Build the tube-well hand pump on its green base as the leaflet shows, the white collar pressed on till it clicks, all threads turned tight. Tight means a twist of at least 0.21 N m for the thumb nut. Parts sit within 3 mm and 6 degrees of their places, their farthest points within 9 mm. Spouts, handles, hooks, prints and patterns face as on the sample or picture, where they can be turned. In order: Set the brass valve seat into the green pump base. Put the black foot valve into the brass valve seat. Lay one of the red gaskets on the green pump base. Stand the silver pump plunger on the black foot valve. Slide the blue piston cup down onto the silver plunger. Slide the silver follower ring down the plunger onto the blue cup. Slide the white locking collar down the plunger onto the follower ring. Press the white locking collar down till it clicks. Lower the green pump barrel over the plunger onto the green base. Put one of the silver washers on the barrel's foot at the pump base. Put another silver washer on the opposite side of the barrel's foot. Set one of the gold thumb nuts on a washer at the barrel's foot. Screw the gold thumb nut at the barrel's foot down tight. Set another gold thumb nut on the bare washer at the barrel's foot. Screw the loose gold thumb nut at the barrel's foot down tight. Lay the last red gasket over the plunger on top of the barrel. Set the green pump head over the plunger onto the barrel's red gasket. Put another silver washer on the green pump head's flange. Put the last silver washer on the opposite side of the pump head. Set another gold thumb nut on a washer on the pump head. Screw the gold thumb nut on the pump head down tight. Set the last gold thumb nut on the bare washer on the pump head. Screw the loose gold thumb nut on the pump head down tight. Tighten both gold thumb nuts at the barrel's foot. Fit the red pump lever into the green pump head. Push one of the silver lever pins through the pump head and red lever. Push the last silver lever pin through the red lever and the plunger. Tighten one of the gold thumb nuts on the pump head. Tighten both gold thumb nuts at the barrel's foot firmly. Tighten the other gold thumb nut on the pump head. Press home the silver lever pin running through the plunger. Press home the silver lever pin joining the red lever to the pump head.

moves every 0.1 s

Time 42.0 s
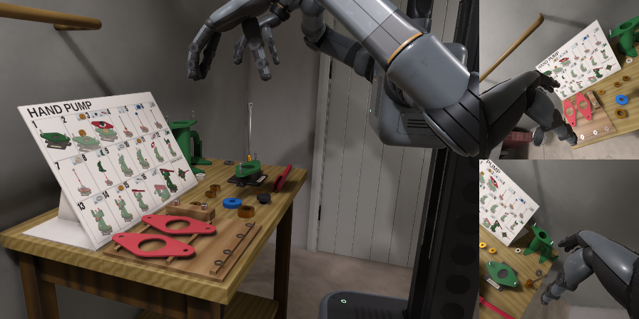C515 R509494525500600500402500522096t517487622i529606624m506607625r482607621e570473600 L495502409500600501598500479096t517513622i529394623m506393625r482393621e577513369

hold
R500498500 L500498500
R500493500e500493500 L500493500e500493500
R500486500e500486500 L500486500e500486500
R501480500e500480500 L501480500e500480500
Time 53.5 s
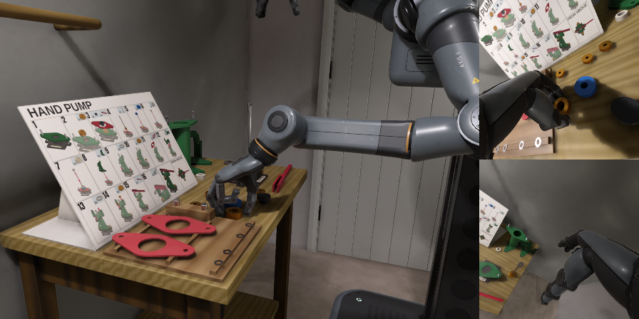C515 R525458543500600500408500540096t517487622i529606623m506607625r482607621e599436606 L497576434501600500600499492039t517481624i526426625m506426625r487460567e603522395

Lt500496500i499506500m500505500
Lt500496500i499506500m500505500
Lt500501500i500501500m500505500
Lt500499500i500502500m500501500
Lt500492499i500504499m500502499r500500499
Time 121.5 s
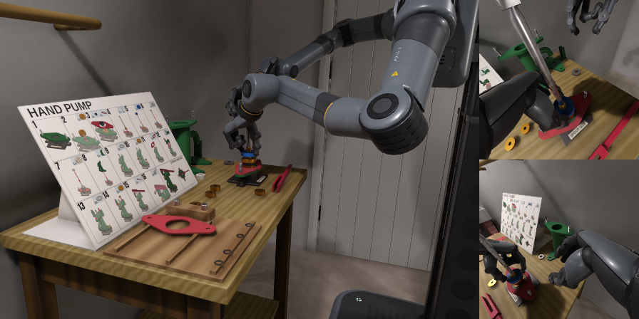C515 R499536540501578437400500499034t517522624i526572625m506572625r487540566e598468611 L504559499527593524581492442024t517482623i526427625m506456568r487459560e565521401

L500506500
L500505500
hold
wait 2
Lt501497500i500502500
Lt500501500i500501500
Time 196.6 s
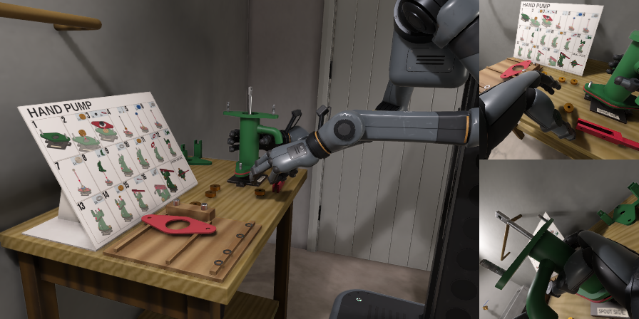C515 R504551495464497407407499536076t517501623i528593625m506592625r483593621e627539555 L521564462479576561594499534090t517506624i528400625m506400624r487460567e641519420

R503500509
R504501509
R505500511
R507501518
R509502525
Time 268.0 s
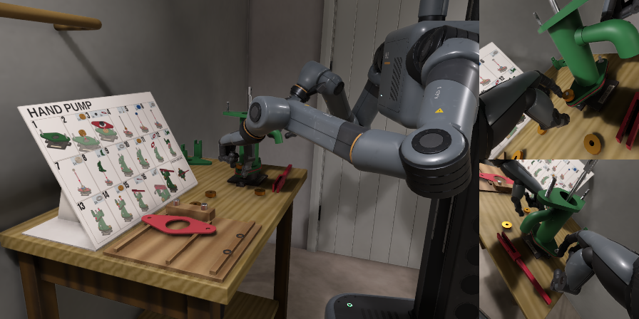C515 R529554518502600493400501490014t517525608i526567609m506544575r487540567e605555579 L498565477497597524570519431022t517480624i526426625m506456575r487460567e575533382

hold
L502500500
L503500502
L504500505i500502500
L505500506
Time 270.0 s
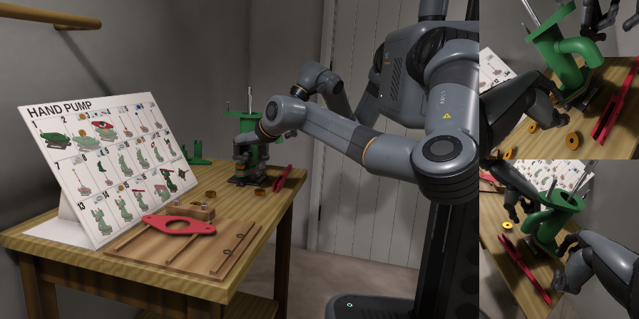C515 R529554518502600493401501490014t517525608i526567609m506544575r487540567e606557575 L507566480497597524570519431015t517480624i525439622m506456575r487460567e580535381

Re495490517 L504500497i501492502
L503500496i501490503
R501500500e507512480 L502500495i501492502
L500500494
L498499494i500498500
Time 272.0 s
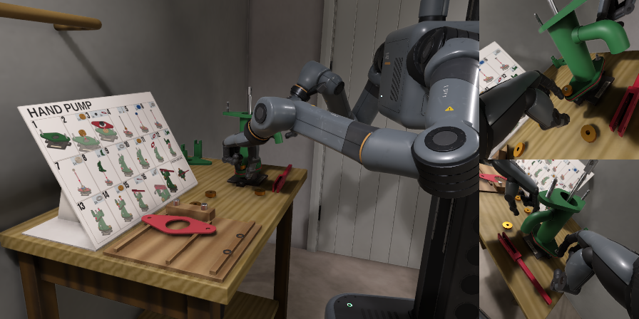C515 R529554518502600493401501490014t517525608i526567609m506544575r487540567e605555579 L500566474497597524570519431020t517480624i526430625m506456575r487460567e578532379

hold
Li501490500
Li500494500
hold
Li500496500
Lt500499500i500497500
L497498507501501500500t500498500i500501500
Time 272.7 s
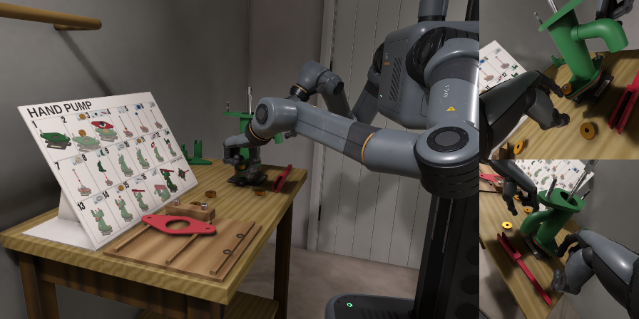C515 R529554518502600493401501490014t517525608i526567609m506544575r487540567e605555579 L501566473497597523570519431023t517480624i526425625m506456575r487460567e579532379

L491497510502501501500t501494499i500505499m500500498r500500499
L490497514501499500500t501491498i500506499m500500497r500500497
L494498518500496498500t500501500i500498501m500500501r500499500
L498499515500492495500i500497501m500500502r500500501
Re506510483 L502499509500489493500t499505501i500495502m500500502
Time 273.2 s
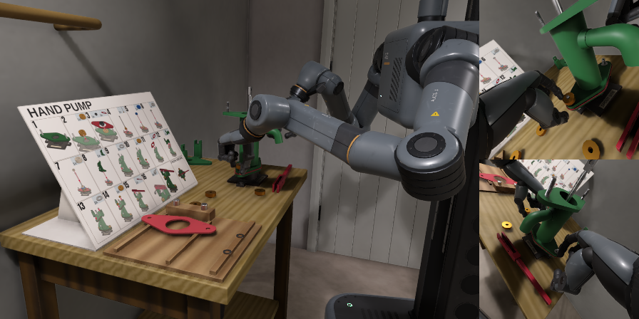C515 R529554518502600493400501490014t517525608i526567609m506544575r487540567e605555579 L497565479497597524573518434014t517475623i525432624m506456574r487460565e574536384

L503499505500487493500
R500500499 L502499503500486493500i500499500
L502499504500486492500i500501499
L502499505500487492500
L502499504499487493500i500501500
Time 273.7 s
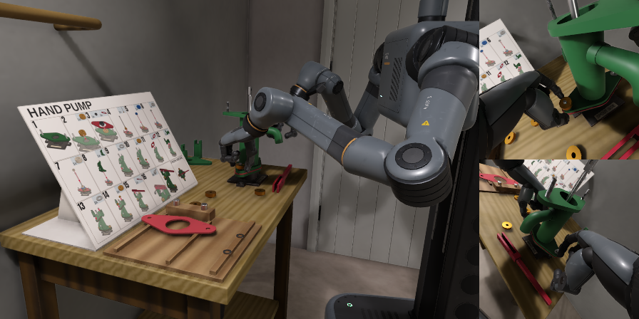C515 R529554518502600493401501490014t517525608i526567609m506544575r487540567e606557575 L499565482506597525590505456019t517478624i526429625m506456575r487460567e573540390

L502499503499487493500
L501499503500487493500
L501499504500488493500
L501499503499492495500
hold
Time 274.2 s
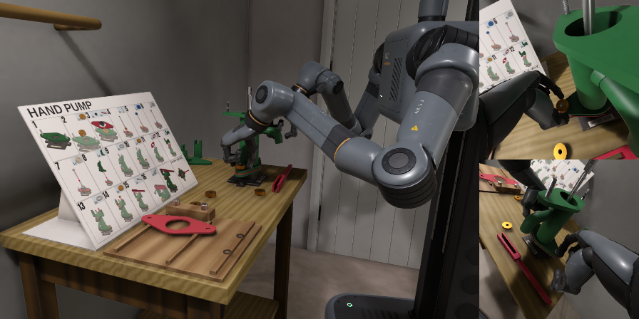C515 R529554518502600493401501490014t517525608i526567609m506544575r487540567e606557575 L500564483513596526597494476019t517478624i526429625m506456575r487460567e570543395

R501500501e495490518
L500501501500500500500
L500500501
Lt500498500i500502500
Lt500495500i499505500
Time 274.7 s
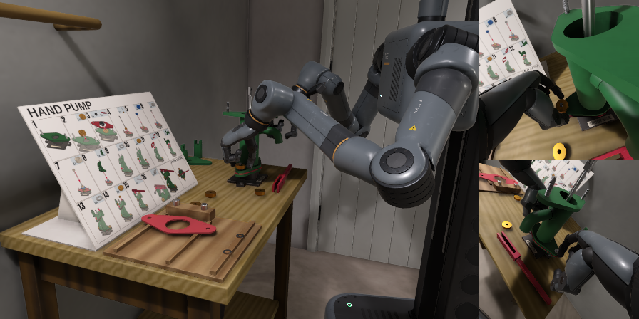C515 R529554518502600493400501490014t517525608i526567609m506544575r487540567e605555579 L500564483513596526597493477019t517478624i526430625m506456575r487460567e570543396

Lt500495500i499505500
Lt500495500i499506500
Lt500496500i500501500
Lt500496500
Lt501488496i499515495m500500499r500500499
Lt503472489i497532486m500500497r500500497
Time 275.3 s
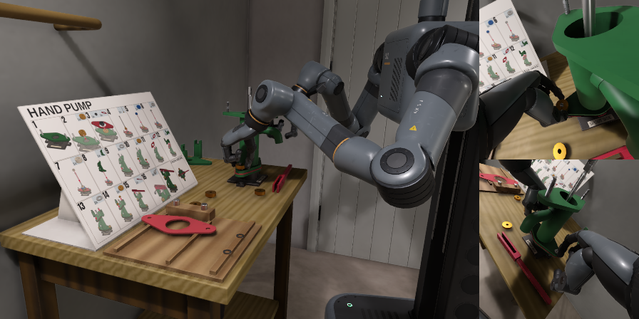C515 R529554518502600493401501490014t517525608i526567609m506544575r487540567e605555579 L500564483513596526597493477010t517471624i525433625m506456575r487460566e570543396

Lt505460479i496544475
Lt506460479m500500497r500500497
Lt508460479m500500497r500500497
R500500499e506510482 L500500498t510461480i497543475m500500497r500500497
Re506510483 Li496543474m500500497r500500497
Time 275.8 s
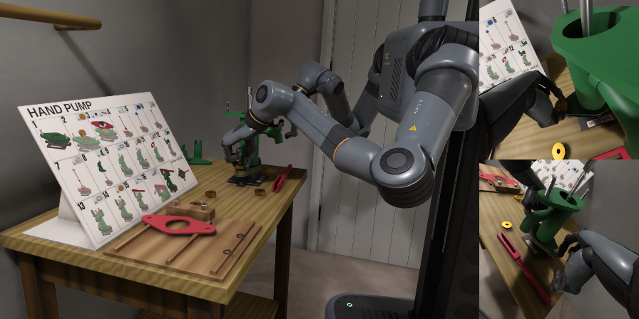C515 R529554518502600493401501490014t517525608i526567609m506544575r487540567e606556577 L500564484513596526597493477007t513468622i525435625m506456570r487460562e570544396

R500500499
Lm500500497r500499497
L499500499500506500500
L498501498500513500500
L497501499500517500500t511461480m500500497r500499498
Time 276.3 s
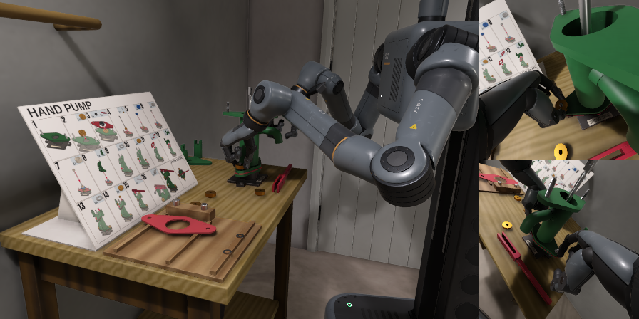C515 R529554518502600493401501490014t517525608i526567609m506544575r487540567e606557575 L500564484514596525596493471007t514469622i525435625m506456567r487459558e569542395

L497501499500518500500
L497501500500519500500
L498501500500520500500
Re495490517 L498501501500520500500
R500500501 L498501502500519500500
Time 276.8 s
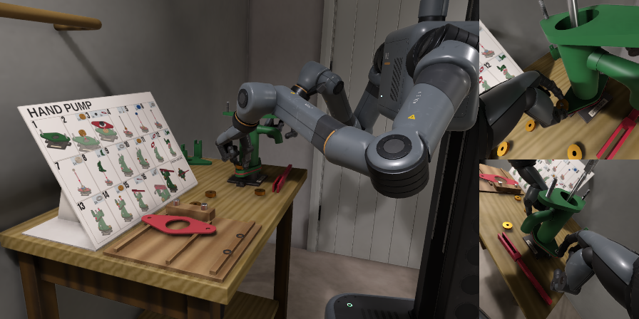C515 R529554518502600493401501490014t517525608i526567609m506544575r487540567e605556578 L499564483522596519579494439008t518470623i525434625m506456564r487458556e565537393

L499501502500519500500
L499500501500519500500
L499501502500520500500
L499501502500519500500
L500500502500515500500t504458478i497542475m500499499r500499500
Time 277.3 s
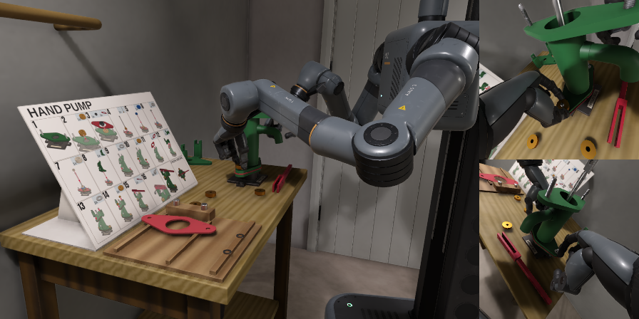C515 R529554518502600493401501490014t517525608i526567609m506544575r487540567e605555579 L498564484526596511555494417009t520471623i525435625m506456564r487458556e559533394

L501500502500511500500
L501500502500508500500
L501500501500507499500
L501500501500507499500t502458478
L500500500500500500500
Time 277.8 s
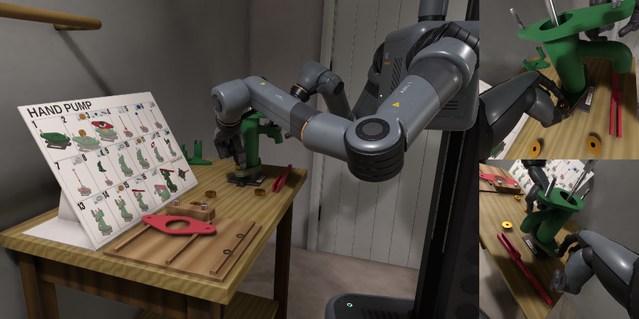C515 R529554518502600493401501490014t517525608i526567609m506544575r487540567e605555579 L498564484528596507544494410010t521471623i525435625m506455563r486457556e556532396

hold
hold
hold
hold
hold
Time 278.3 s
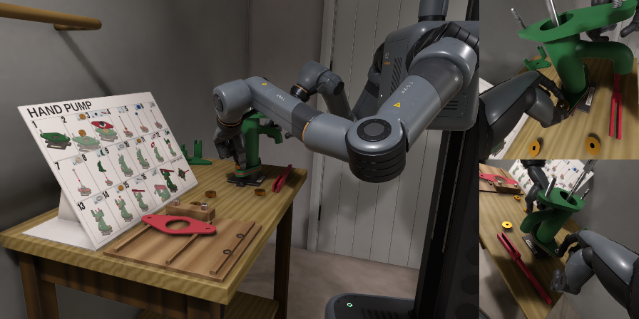C515 R529554518502600493400501490014t517525608i526567609m506544575r487540567e605555579 L498564484527596508546494411010t519471623i525435625m506455563r486457556e557532396

Lt502462482i497539479
Lt500481494i498519493
Lt501500500i500499500
Lt500501500
L500500500t500501500i500498500
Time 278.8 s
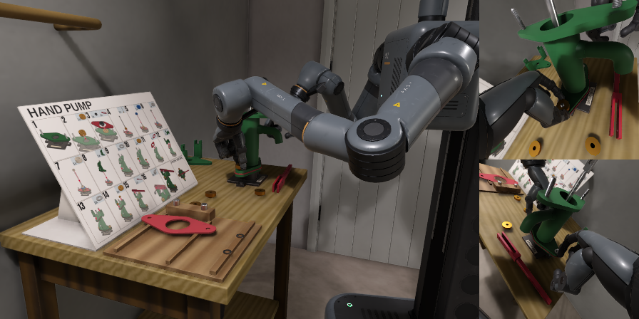C515 R529554518502600493400501490014t517525608i526567609m506544575r487540567e605555579 L498564484527596508545494411013t520473624i525433625m506455563r486457556e557532396

Lt499501500i500499500
Lt499503500i500497500
Lt499509499i501492500m500501505r500502504
Lt498508500m500502507r500501505
Lt498504500i500497500m500501509r500501505
Li500501500r500501506
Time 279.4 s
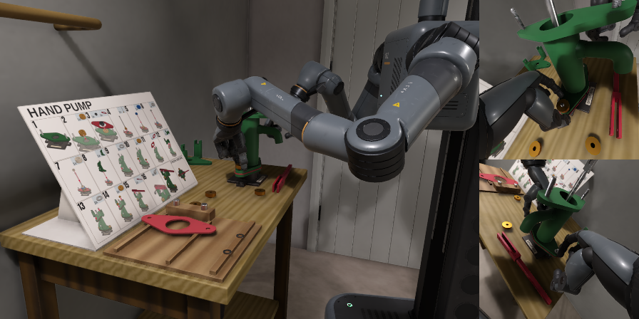C515 R529554518502600493401501490014t517525608i526567609m506544575r487540567e605555579 L498564484527596508545494411025t518482624i526425625m506457570r487458561e557532396

Lm500499505r500501505
Lt500499500r500501504
hold
Lr500500501
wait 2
L500496500
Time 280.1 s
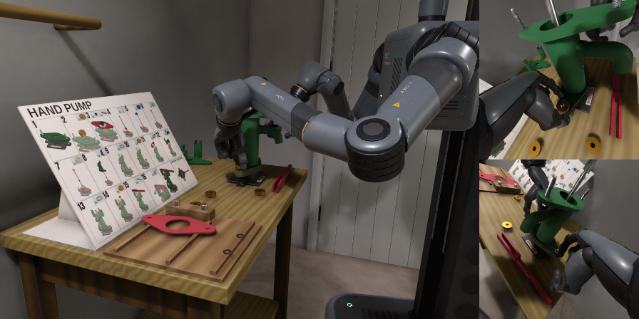C515 R529554518502600493401501490014t517525608i526567609m506544575r487540567e605555579 L498564484527596508545494411023t517481624i526427625m506456575r487460566e557532396

L500490500
L500485500
L500485500
L500490500
L500496500
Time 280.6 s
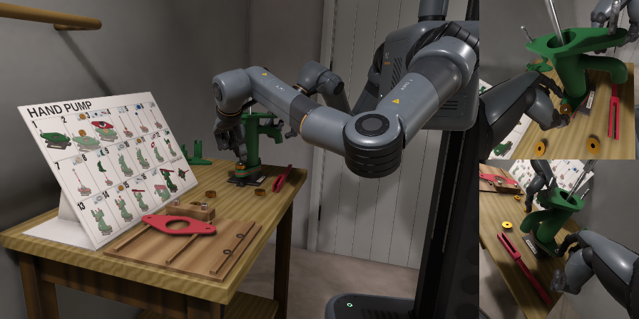C515 R529554518502600493401501490014t517525608i526567609m506544575r487540567e605555579 L498558484527596508545494411023t517481624i526427625m506456575r487460567e555530396

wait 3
Rt500499502i500502504
Rt500492509i501511512
Rt500478515i502526516
Rt500468512i502529511
Rt500471505i502523504
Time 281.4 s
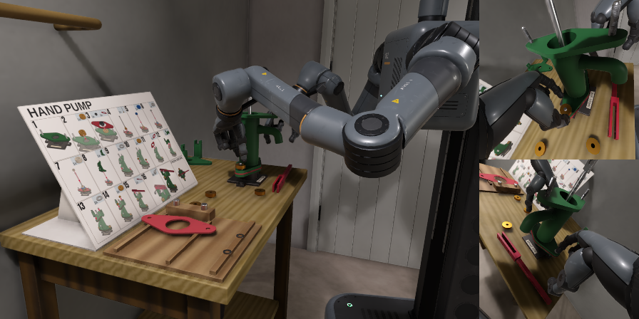C515 R529554518502600493401501490046t516506623i528592625m506544575r487540567e605555579 L498558484527596508545494411023t517481624i526427625m506456575r487460567e555530396

Ri501514499
Rt501492499
hold
Rt500499500
Rt500503501i500498500 Lt500501500i500499500
R495488502500503500500t499509502i499493501 L497497490500501501500t500507500i501493500
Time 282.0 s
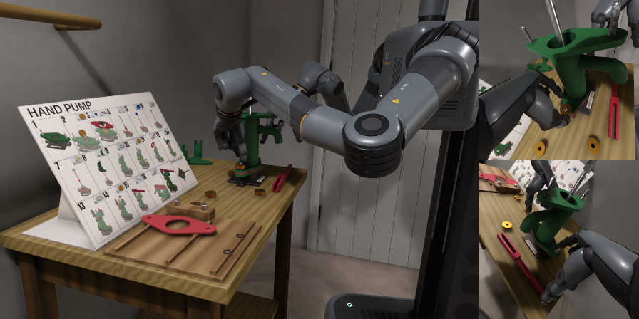C515 R529554518502600493401501490069t517488622i529603624m506544575r487540567e605555579 L498558484527596508545494411023t517481624i526427625m506456575r487460567e555530396

R488472506500507500500t500511501i499489500 L492493476500503502500t500512500i501488500
R481458506500511500500t500511500i499491499 L487492463500504503500t500516500i502484500
R478452503500512499500t500511500 L484493455499505504500
R476450496500512499500t500512500i500494499e434459508 L482493452499506504500
R476449490500512500500t500513500i499490500e431426537 L482494452500507504500
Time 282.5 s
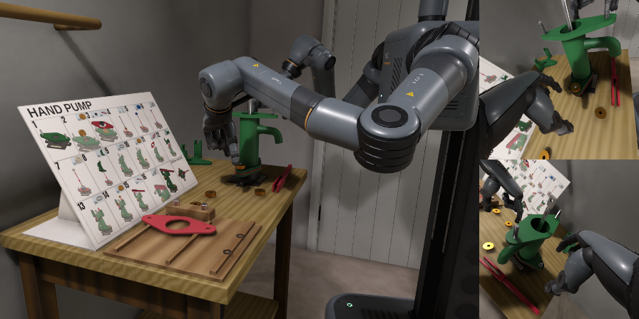C515 R519533519501600492400502508045t517505624i527589625m506544575r487540567e581547575 L491554464522597505538496408048t517497624i528410625m506456575r487460567e558525388

R477452485500512500500t500512500i499487500e438412535 L482496453499506504500
R478456476500511499500t500510500i499488500e447415513 L482497451499506505500
R480462465500510499500t500501500i500498500e455427492 L482499450499506505500
R482470456499509500500t500495500i500499500e462438476 L482501450499506504500
R485482449499508500500t500499500i500497500e469448469 L482503451499506504500
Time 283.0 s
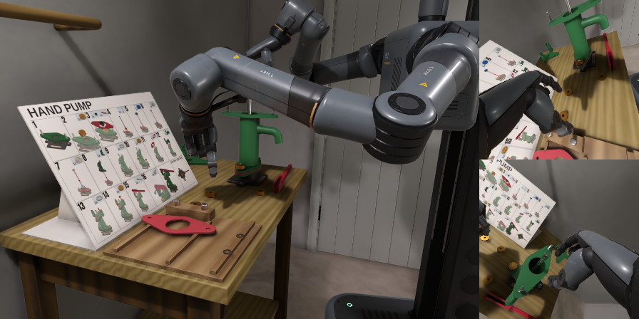C515 R509512507500600493404502527028t517516624i526577625m506544575r487540567e553506579 L482553441514599503528498404049t517498624i528409625m506456575r487460567e560520384

R488494447499507500500t500503500e476453466 L482504453500506504500
R493509448500505500500e483461467 L482507454499506505500
R497522449500504500500t500501500i500499500e487466467 L482509453499506505500
R500534455499503500500t500504499i500496499m500500499r500500499e492472472 L483514454499506504500
R503543463499502501500t500503500i500499500m500500501r500501500e495481476 L483519455499506505500
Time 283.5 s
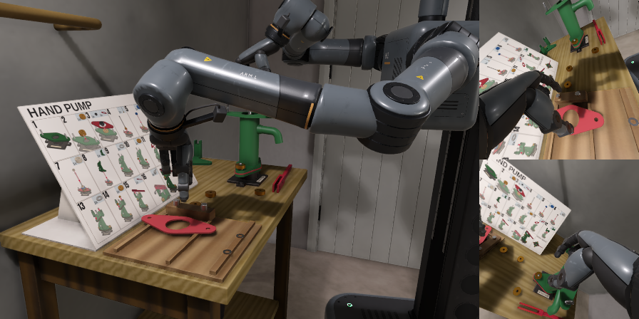C515 R504517478499600493408502538025t517517624i526573625m506544575r487540567e544485561 L471558413506600501517500401049t517498624i528409625m506456575r487460567e556516385

R505549473499501500500t500503500i500497500m500500499e496502479 L486523463499506505500
R507553480499501500500t500499500i500502500m500500501r500500501e496519483 L490525473499505504500
R509556487t499500500e498524488 L494519484
R510557494i500502500
R511556499t500501500 L500501499
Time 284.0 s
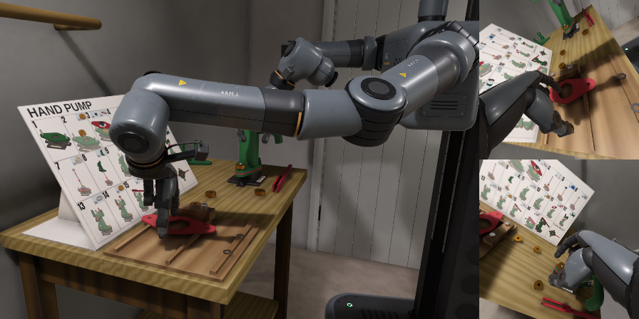C515 R507545468499600493408502540023t516519623i526573624m506544575r487540567e543492552 L466568400500600500510500400049t517498624i528409625m506456575r487460567e550515390

R511555503500499500500
R510552506e503521502
R509546507499499500500
R506531505
R503512502500499500500
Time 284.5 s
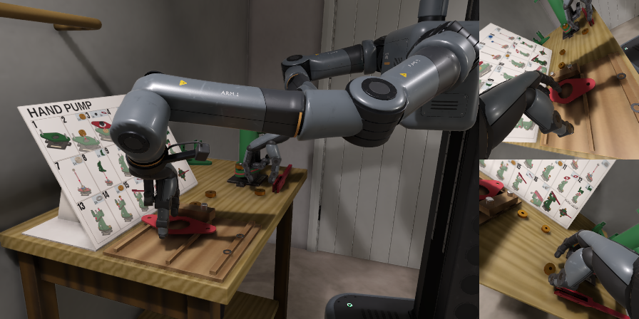C515 R512570471499600492408502539022t517520623i526573625m506544575r487540567e544503554 L466568400500600500510500401049t517498624i528409625m506456575r487460567e551515390

hold
hold
hold
R499507501
R499514501
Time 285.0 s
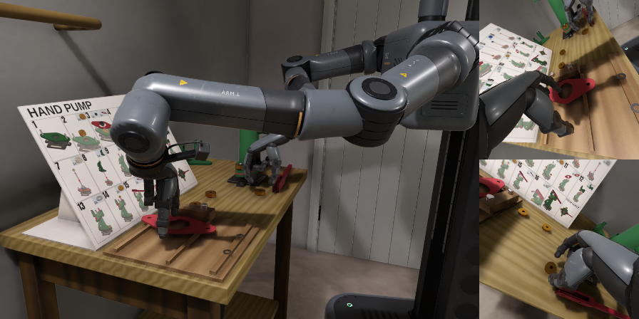C515 R512571471499600493408501538022t517520623i526573625m506544575r487540567e544504554 L466568400500600500510500401049t517498624i528409625m506456575r487460567e551515390

R500516500
R500513499
R500507500
hold
hold
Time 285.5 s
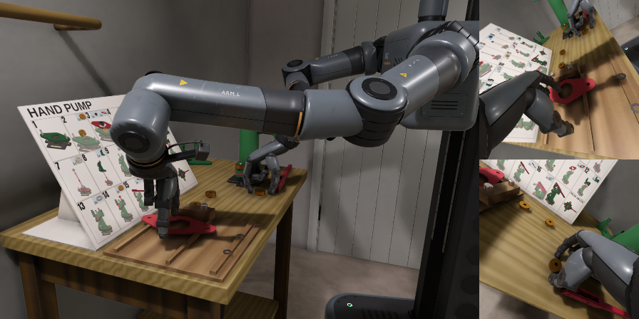C515 R512577471499600493408502538022t517520623i526573625m506544575r487540567e545507553 L466568400500600500510500401049t517498624i528409625m506456575r487460567e551515390

R500500500t500502500i500498500
Rt500505500i500496500
hold
Rt500504500i500496500
Rt500504500i500496500
Ri500496500
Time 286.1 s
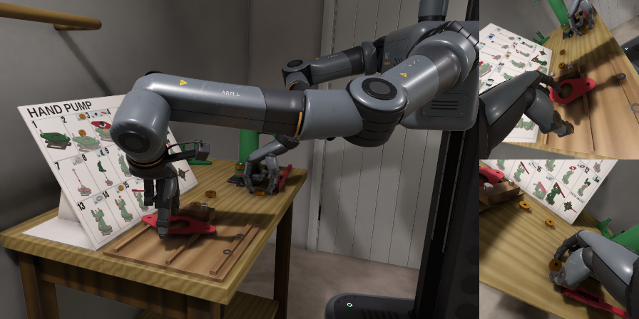C515 R512577471499600493408501538014t517525623i525568625m506544575r487540567e545507553 L466568400500600500510500401049t517498624i528409625m506456575r487460567e551515390

Rt500504500i500501500
Rt500502499i500497499m500500499r500500499
Rt501505498i500494498m500500497r500500497
Rt501504499
Rt501505499i500493499m500500497r500500497
Rm500500497r500500497
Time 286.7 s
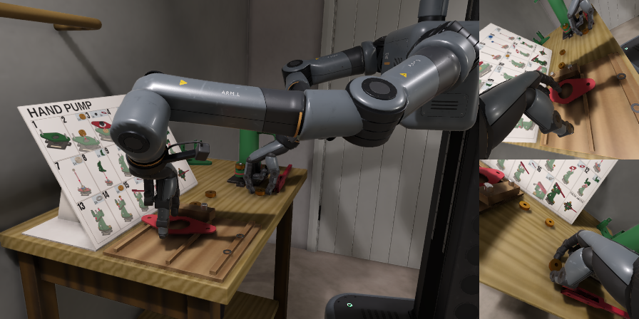C515 R512577471499600493408502538013t517526623i525566624m506544572r487540564e545507553 L466568400500600500510500401049t517498624i528409625m506456575r487460567e551515390

Rt501506499i500495499m500500497r500500497
Rt501507499i500494499m500500497r500500497
hold
R500498500m500500497r500500497
R501488499e498491501
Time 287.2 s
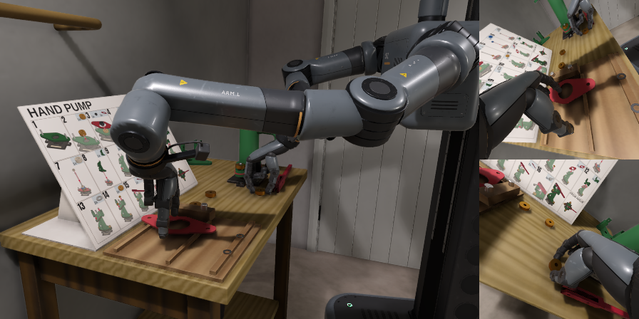C515 R512577471499600493408502538012t517527623i525567625m506544568r487540560e545507553 L466568400500600500510500401049t517498624i528409625m506456575r487460567e551515390

R502475498500499500500
R504461496500498500500m500501498r500501499
R506450494500497500500
R505444496500497500500i499492498m500501498e497475504
R503443499500496500500m500500498r500501499e498472507
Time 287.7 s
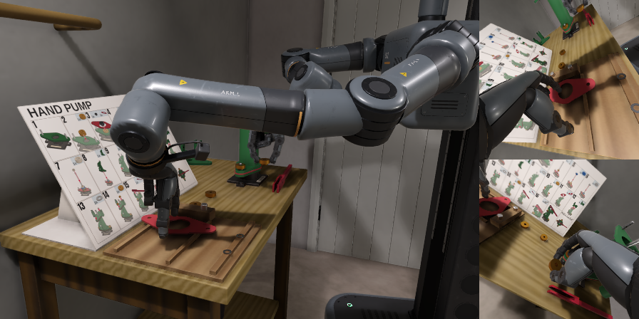C515 R514552468499600492406501534013t517527623i525566625m506545565r487541558e543497554 L466568400500600500510500401049t517498624i528409625m506456575r487460567e551515390

R501444504500496500500e499473509
R499445510500497499500r500501499e500475513
R497446515500497499500e504476517
R495447520501497500500
R493450525501497500500
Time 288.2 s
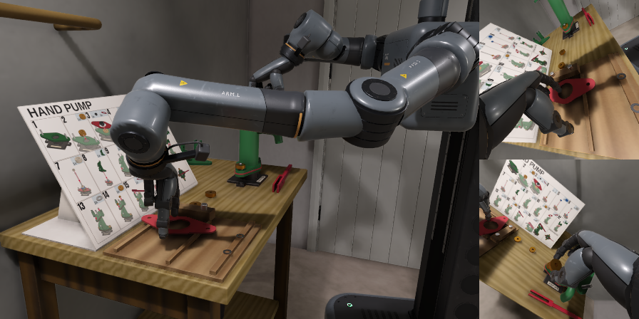C515 R513526474500600492404502529012t517526623i525566625m506545564r487542557e545484562 L466568400500600500510500401049t517498624i528409625m506456575r487460567e551516390

R491453529500497500500
R489459535500497500500
R488463540500497500500
R486471545500497500500e520490537
R486480549500497500500e524494540
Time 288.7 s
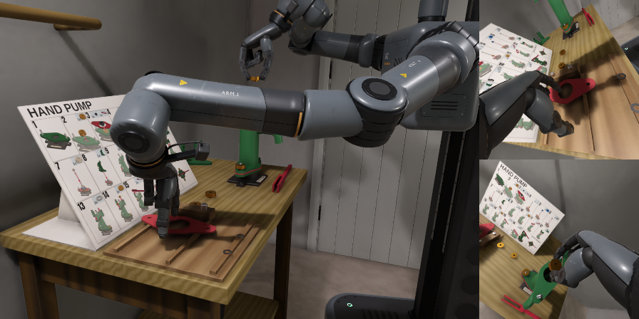C515 R507504494500600492403502523012t517526623i525566625m506545564r487542557e552477580 L466568400500600500510500401049t517498624i528409625m506456575r487460567e551515390

R487496551500497500500
R490513550501497499500
R494530542501497500500
R498543531500497500500
R503551520500497500500
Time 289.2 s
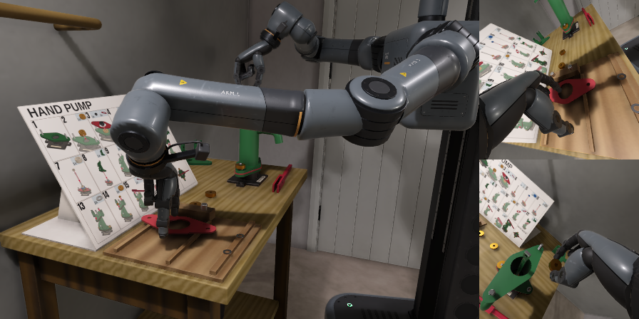C515 R503517519501600492401503517012t517527623i525566625m506545564r487542557e567483598 L466568400500600500510500401049t517498624i528409625m506456575r487460567e551515390

R506554511500497500500e516520514
R509555504500497500500e511520509 L500500500
R510555499500497500500e507523504
R511554496500498500500e504526501
R512552494500498500500e502526498
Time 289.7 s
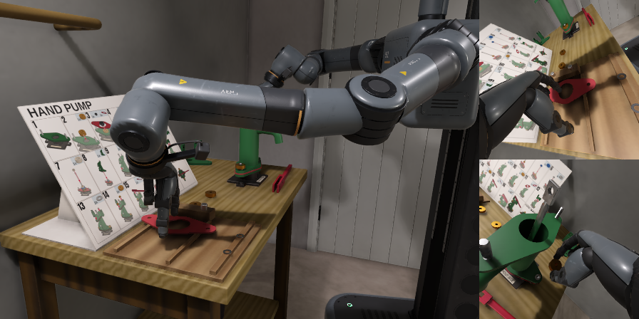C515 R508546520502600493401503511012t517526623i525566625m506545564r487542557e573495603 L466568400500600500510500401049t517498624i528409625m506456575r487460567e550515390

R510542494500498500500e502522499
R505528496
R502517498
R501509500
R500504501
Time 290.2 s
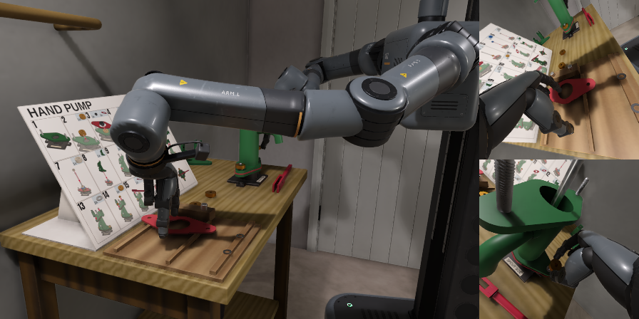C515 R510558518502600493401503510012t517526623i525566625m506545564r487542557e573503602 L466568400500600500510500401049t517498624i528409625m506456575r487460567e551515390

hold
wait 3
R500501500
R499503499500499500500
R499505499
R499505500
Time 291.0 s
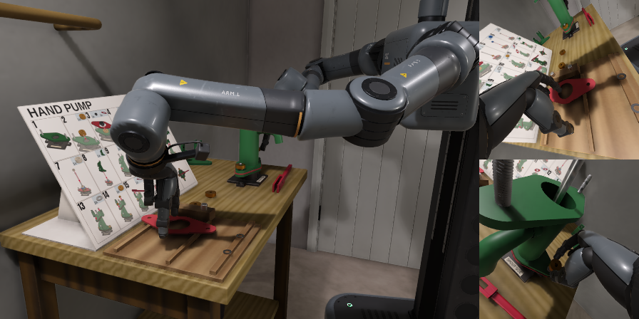C515 R510560518502600493400503509012t517526623i525566625m506545564r487542557e573504602 L466568400500600500510500401049t517498624i528409625m506456575r487460567e551515390

R500505500
R500505500
R500506500
R500506500
R500504500
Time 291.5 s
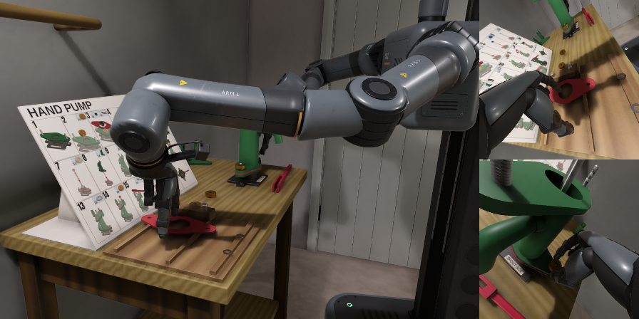C515 R510563518502600493400503509013t517526623i525566625m506545564r487542557e573506602 L466568400500600500510500401049t517498624i528409625m506456575r487460567e551515390

R500502500t501505499i500496499
Rt501506499i500495499m500500501r500500501
Rt501507498i500494498
R500500500t501508498
Rr500500499
Rm500500499
Rr500501499
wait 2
Rt501505499i500495499
Rt500502500i500498500
Rt500499500i500501500
Rt500499500i500501500
Rt500498500i500502500
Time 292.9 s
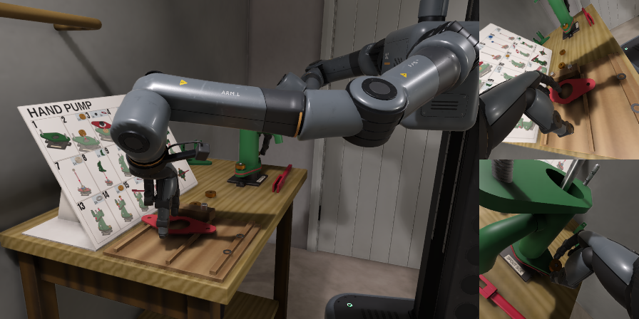C515 R510563518502600493400502509015t516524623i525567625m506545564r486543557e573506601 L466568400500600500510500401049t517498624i528409625m506456575r487460567e551515390

Rt500498500i500503500
Rt500497500
Rm500500501r500499501
Ri500502500m500499505r500499504
Rm500498507r500497507
R501500500499499501500t501499500m500499508r500498507
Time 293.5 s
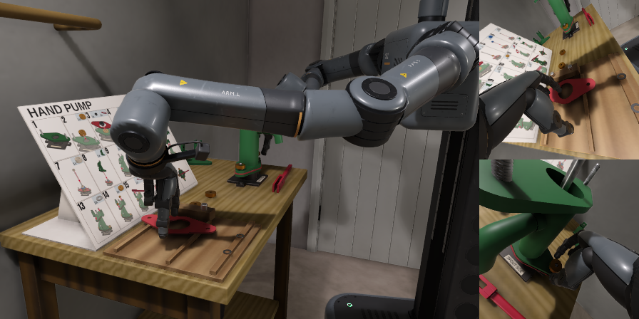C515 R510563518502600493400502509019t516522623i526571625m506543568r487542560e573506601 L466568400500600500510500401049t517498624i528409625m506456575r487460567e551515390

R502501501498496504500m500500506r500499505
R503502503498493508500m500501504r500500503
R504503503498491510500r500500502
R504503503497490511500
R504503503497490511500m500500501r500500501
